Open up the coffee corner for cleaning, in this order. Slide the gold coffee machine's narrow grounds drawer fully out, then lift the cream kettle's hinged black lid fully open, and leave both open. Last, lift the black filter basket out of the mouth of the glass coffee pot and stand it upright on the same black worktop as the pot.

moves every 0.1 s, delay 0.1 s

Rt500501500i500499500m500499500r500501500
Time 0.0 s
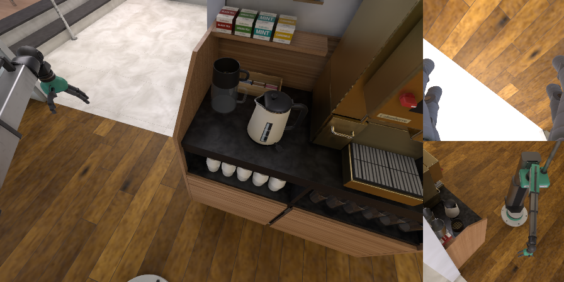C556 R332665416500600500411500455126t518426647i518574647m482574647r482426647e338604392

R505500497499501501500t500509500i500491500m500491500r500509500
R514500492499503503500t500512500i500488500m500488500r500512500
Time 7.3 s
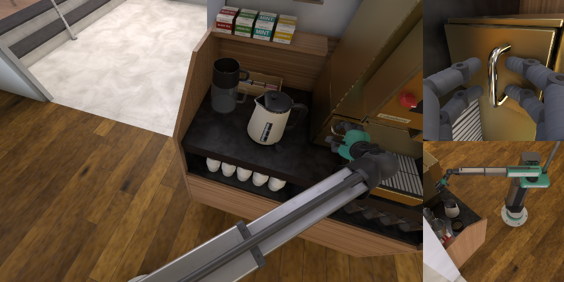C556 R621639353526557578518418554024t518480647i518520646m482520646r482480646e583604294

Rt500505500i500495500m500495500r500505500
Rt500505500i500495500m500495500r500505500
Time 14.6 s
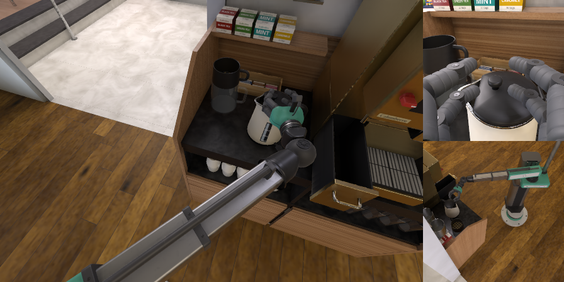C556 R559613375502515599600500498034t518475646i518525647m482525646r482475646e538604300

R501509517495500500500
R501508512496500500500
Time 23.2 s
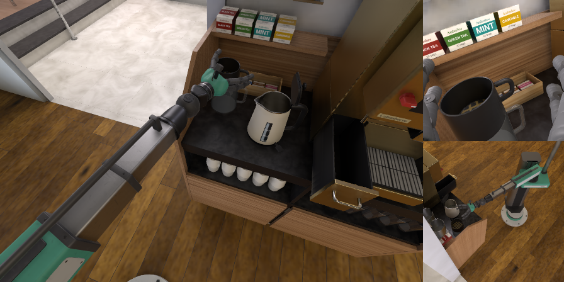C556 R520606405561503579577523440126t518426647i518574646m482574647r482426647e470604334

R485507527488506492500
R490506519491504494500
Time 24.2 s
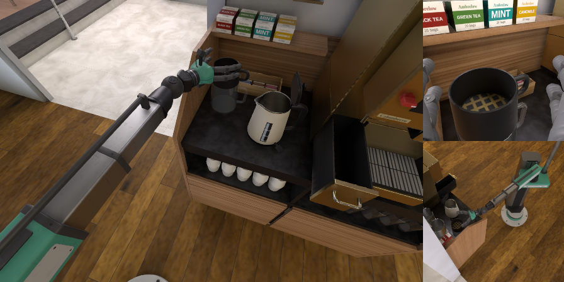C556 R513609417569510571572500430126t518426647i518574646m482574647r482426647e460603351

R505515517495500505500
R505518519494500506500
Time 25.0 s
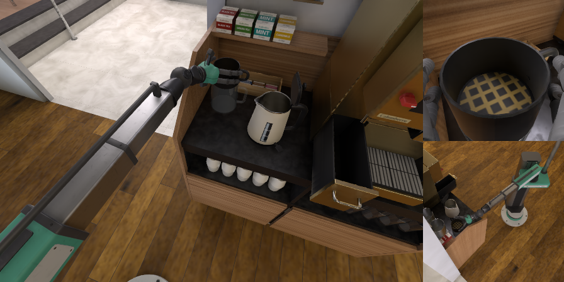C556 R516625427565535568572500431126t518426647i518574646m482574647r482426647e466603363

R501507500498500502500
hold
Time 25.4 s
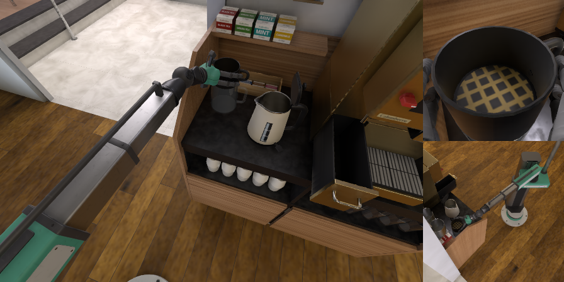C556 R517628428564539567572500431126t518428647i518572647m482572647r482428647e467604364

Rt500504500i500496500m500496500r500504500
Rt500505500i500495500m500495500r500505500
Rt500505500i500495500r500505500
Rt500504500i500495500m500496500r500505500
Rt500503500i500495500m500496500r500505500
Rt500503500i500495500m500496500r500505500
Rt500503500i500496500m500496500r500504500
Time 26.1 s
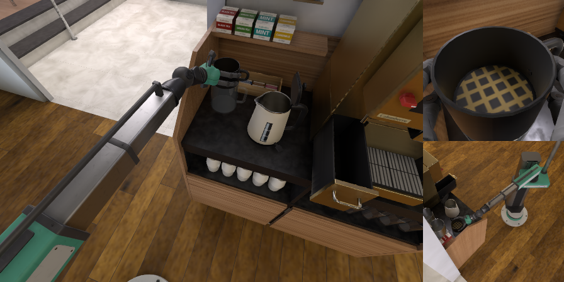C556 R517628427564539567572500431115t518434647i518565647m482566647r482435647e467604364

Rt500503500i500496500m500501500r500499500
Rt500503500i500496500r500499500
Rt500500499i500496500
Rt500503501i500494501m500492501r500508501
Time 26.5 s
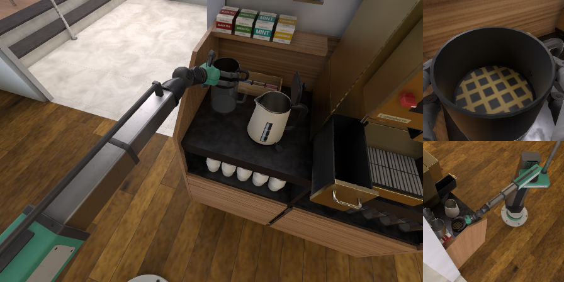C556 R517628428564539567572500431109t518436646i518561647m482567647r482435647e467604364

Rt500508502i500487502m500484502r500515502
R500499500t500513503i500481503m500479503r500521503
R500496500501500499500i500482502m500482503
R499492497503500497500
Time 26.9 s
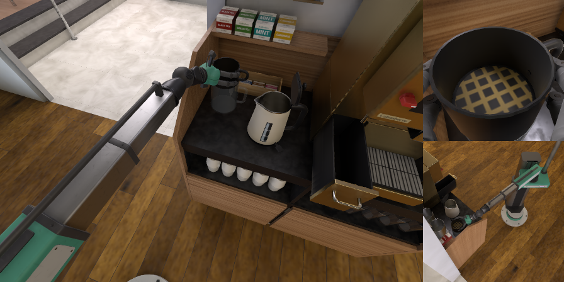C556 R517627428564538567572500431107t518437647i518560647m482563647r482437647e467604364

R497487489504499496500
R496486479505499495500
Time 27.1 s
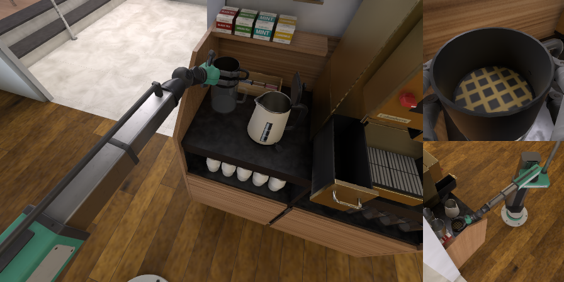C556 R517626427564536568572500431106t518437647i518560647m482563647r482437647e467604363

R494490469504498496500
R493496462501497499500
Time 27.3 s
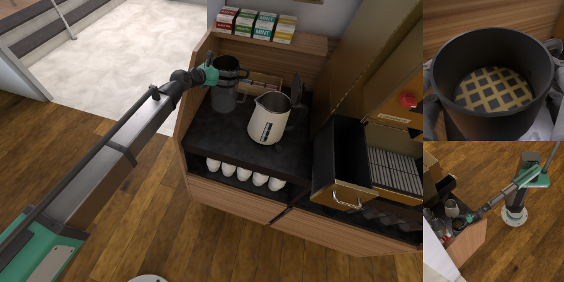C556 R516623423565531569573500432106t518437648i518560647m482563647r482437647e465604357

R493499459500497500500
R492500459500497500500
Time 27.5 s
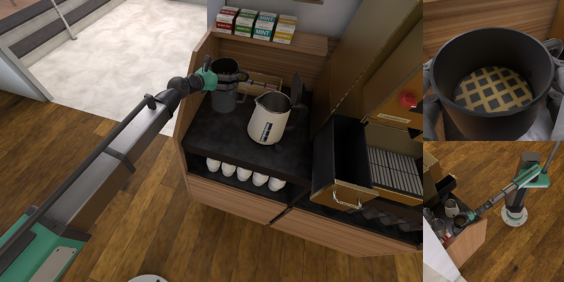C556 R514622415564529571575500433106t518437648i518560647m482563647r482437647e464603348

R492501460500497500500
R493502461499498500500
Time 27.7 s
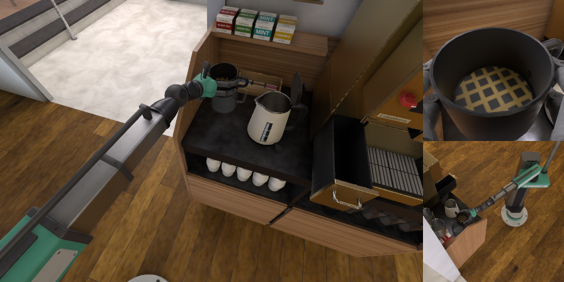C556 R512622405562530573576500435106t518437648i518560647m482563647r482437647e463603338

R494507466497498502500
R494512472496498504500
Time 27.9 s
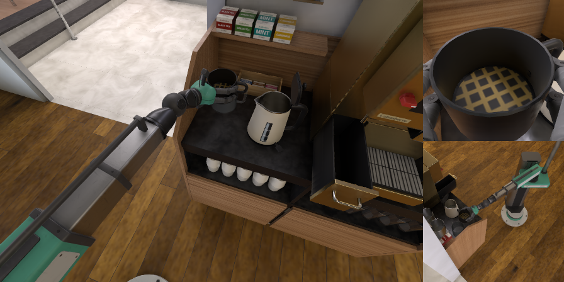C556 R511622397561530574577500436106t518437648i518560647m482563647r482437647e462603329

R497513480495499504500
R498511488496500503500
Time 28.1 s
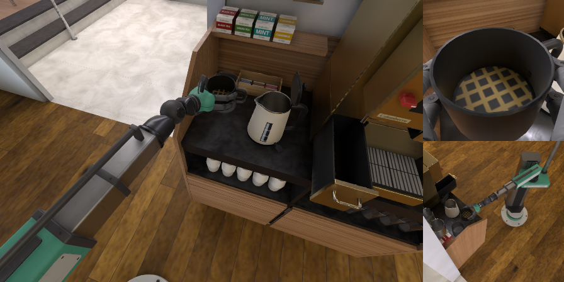C556 R510624390558534574578500438106t518437648i518560647m482563647r482437647e462603323

hold
R500502499
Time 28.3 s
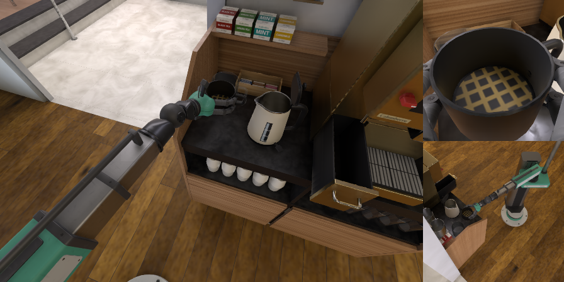C556 R509627387557538573578500438106t518437648i518560647m482563647r482437647e462603321

hold
hold
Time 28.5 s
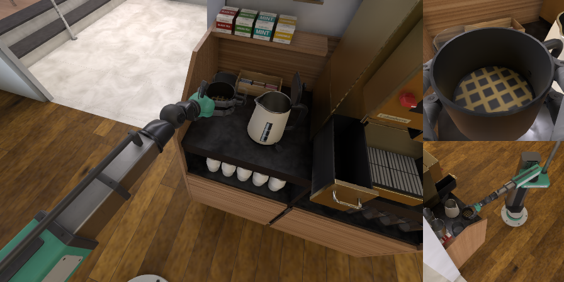C556 R509627387557539572578500438106t518437648i518560647m482563647r482437647e462604321

hold
R499503500e500503500
R499509500e500509500
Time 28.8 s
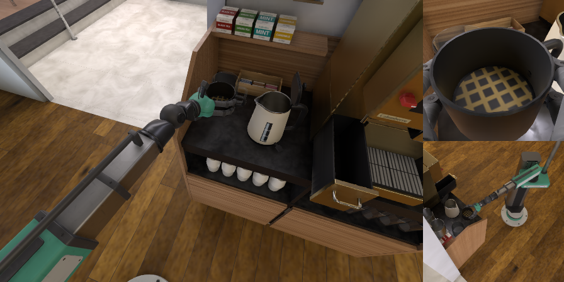C556 R509628387557539572578500438106t518437648i518560647m482563647r482437647e462604321

R500516500e500516500
R500522500e501520500
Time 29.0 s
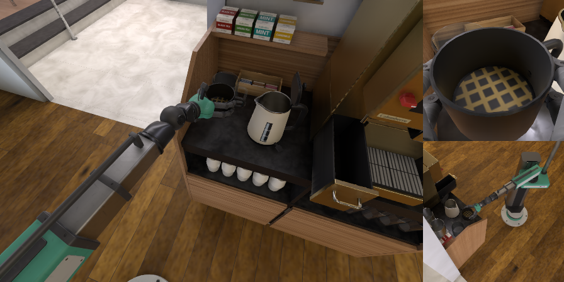C556 R509630387557539572578500438106t518437648i518560647m482563647r482437647e462606321

R500526500e501522501
R500528500500500500500e501522501
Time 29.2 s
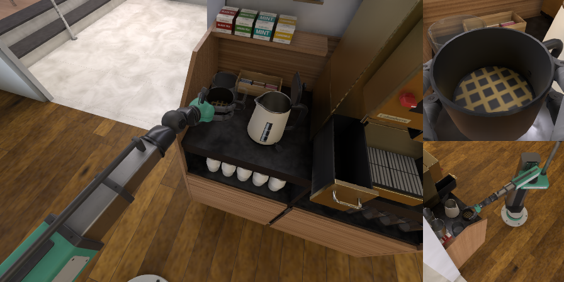C556 R509635387557539572578500438106t518437648i518560647m482563647r482437647e462610321

R500527500e501521501
R500524500e500521500
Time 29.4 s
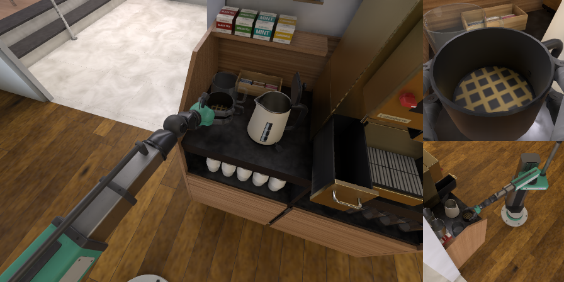C556 R509641387557540572578500438106t518437648i518560647m482563647r482437647e462615321

R500524500e500521500
R500525500e500521500
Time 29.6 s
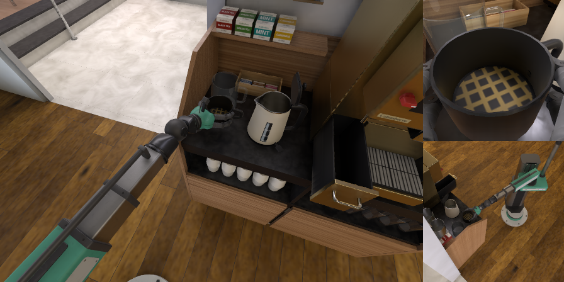C556 R509646387557540572578500438106t518437648i518560647m482563647r482437647e462620321

R500525499e500521500
R500524499e500521500
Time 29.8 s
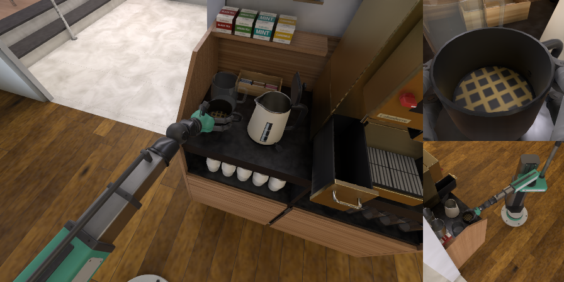C556 R509651387557541572578500438106t518437648i518560647m482563647r482437647e462625321

R500524500e500521500
R500523500e500521500
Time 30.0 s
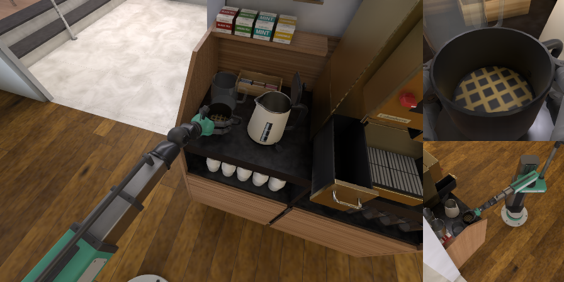C556 R509656387557540572578500438106t518437648i518560647m482563647r482437647e462630321

R500522500e499521500
R500518500e499521499
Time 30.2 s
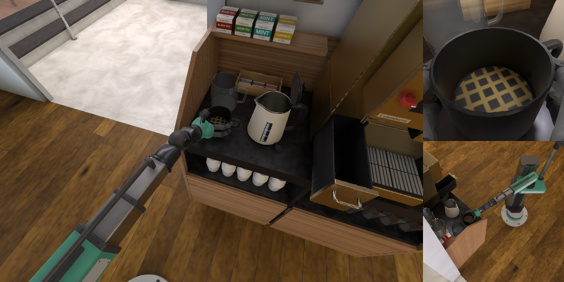C556 R509661387557540572578500438106t518437648i518560647m482563647r482437647e462635321

R499512500e499514499
hold
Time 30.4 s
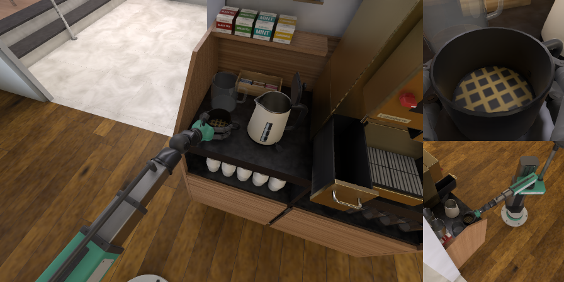C556 R509665387557539572578500438106t518437647i518560647m482563647r482437647e462640321

R500500500
hold
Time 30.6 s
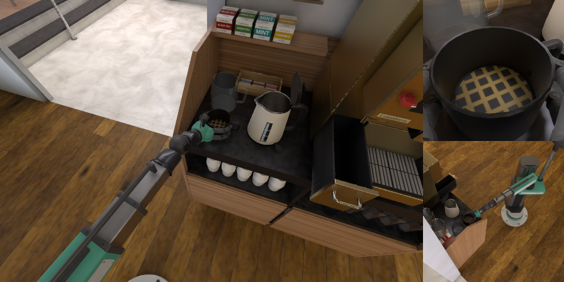C556 R509665387557538572578500438106t519437647i518560647m482563647r482437647e462641321

hold
Rt500508501i500488501m500487502r500514502
Rt500502501i500496501m500496501r500504501
Rt500499500i500501500m500501500r500499500
Rt500498500i500502500m500502500r500498500
Rt500497500i500503500m500503500r500497500
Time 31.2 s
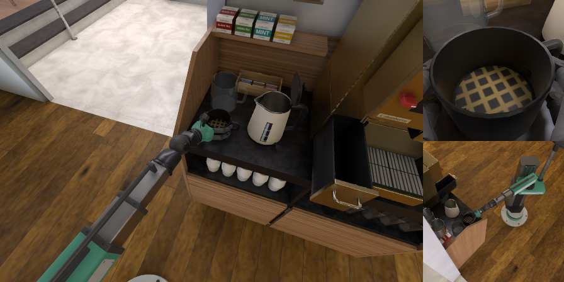C556 R509665387557539572578500438111t519435647i518562647m482566647r482434647e462641321

Rt500495500i500505500m500504500r500496500
Rt500491500i500511500m500507500r500492500
Rm500506500
hold
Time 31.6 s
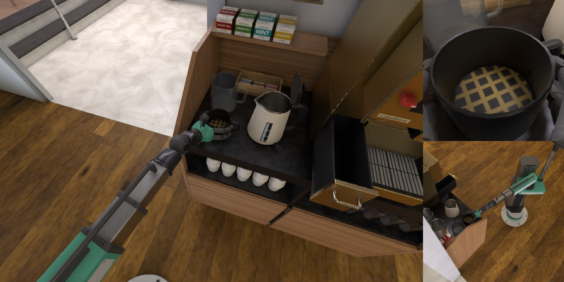C556 R509665387557539572578500438121t519430647i518567647m482570647r482430647e462641321

Rt500499499i500502500
R499500499m500501500
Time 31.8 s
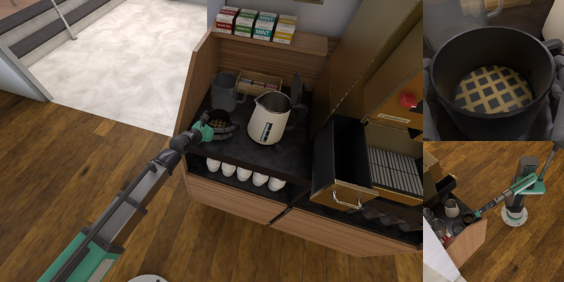C556 R509665387557539572578500438126t519426647i518573647m482573647r482426647e462641321

R496498495501500499500
R492495489502500498500
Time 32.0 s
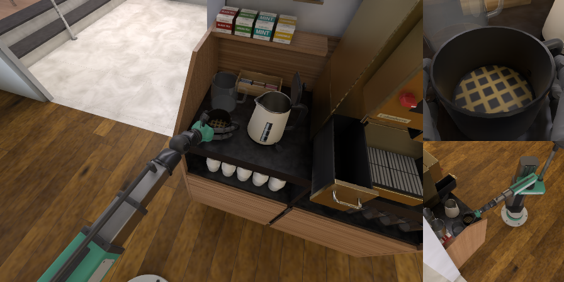C556 R509665387557539572578500438126t519426647i518574647m482574647r482426647e462641321

R487492482503500497500
R484490476504500497500
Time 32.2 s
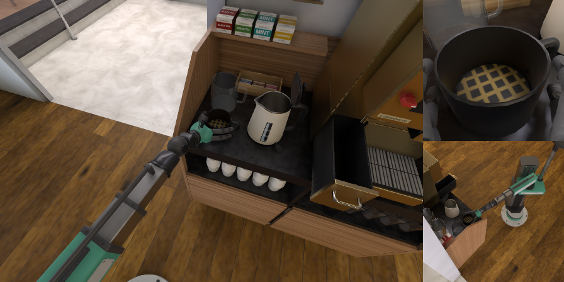C556 R507664385558537573578500438126t519426646i518574647m482574647r482426647e460641318

R484488470505500496500
R486486466506500496500
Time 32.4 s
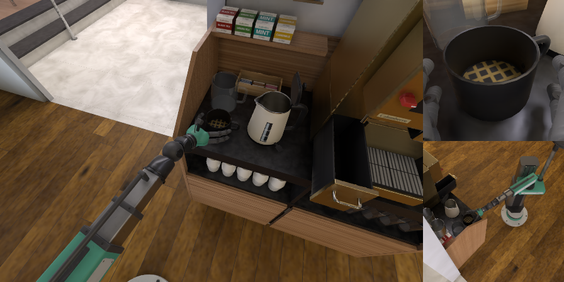C556 R504662379559533574578500438126t519426646i518574647m482574647r482426647e456641312

R488486464506500496500
R491488466505500496500
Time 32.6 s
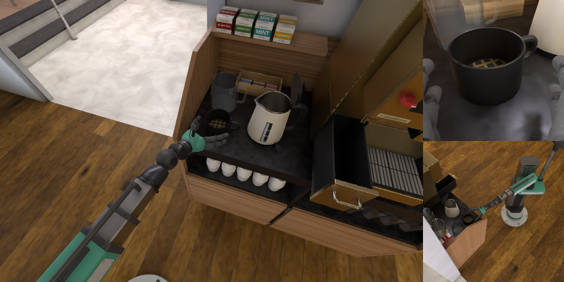C556 R501659372560528575578500438126t519426646i518574647m482574647r482426647e452641304

R494491475503500497500
R496494485502500498500
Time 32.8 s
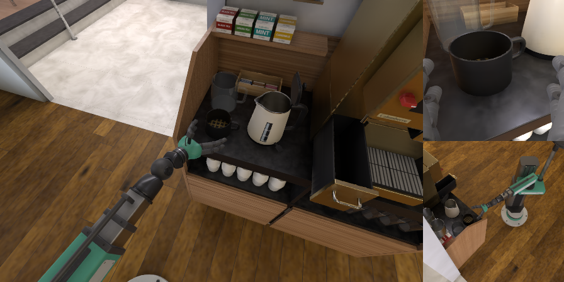C556 R499656364560523576578500438126t519426646i518574647m482574647r482426647e449641295

R498497493
R500499498
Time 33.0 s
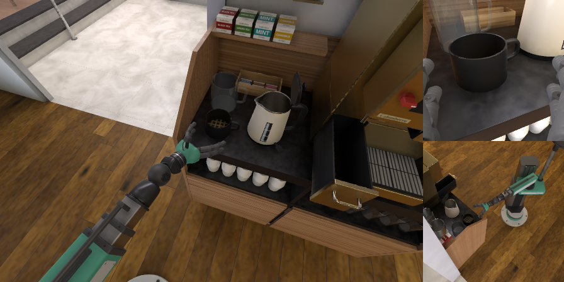C556 R498654360560521577579500438126t519426646i518574647m482574647r482426647e448641292

hold
hold
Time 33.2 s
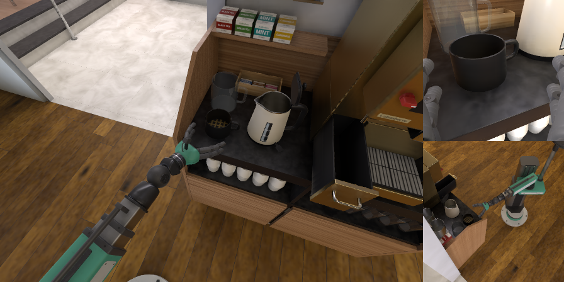C556 R498654360561521577579500438126t519426646i518574647m482574647r482426647e448641291

hold
hold
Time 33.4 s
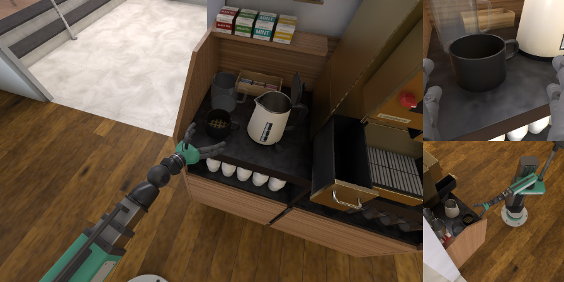C556 R498654360561521577578500438126t519426646i518574647m482574647r482426647e448641291

hold
hold
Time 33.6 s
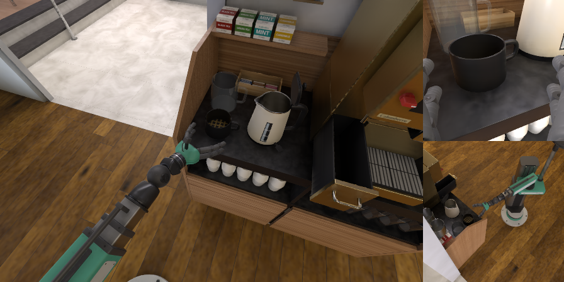C556 R498654360561521577578500438126t519426646i518574647m482574647r482426647e448641291

hold
hold
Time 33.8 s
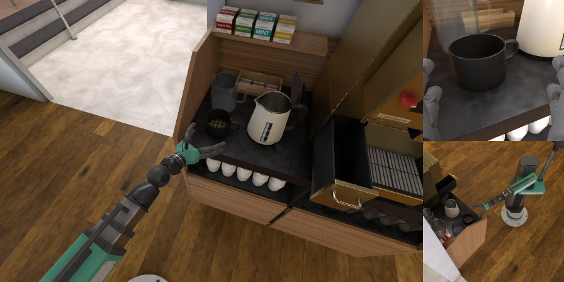C556 R498654360561521577578500438126t519426646i518574647m482574647r482426647e448641291

hold
hold
